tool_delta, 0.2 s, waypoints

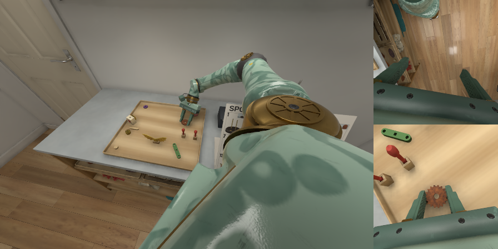R -10 528 497, -31 84 -45, -81 1 58, 41. L -383 225 -133, 0 100 0, -57 0 -82, 110. Base. Head -55 48. Camera 551, 0 74 67, 100 0 0

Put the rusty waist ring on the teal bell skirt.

R508500488500500500493 L500500500 B500500500
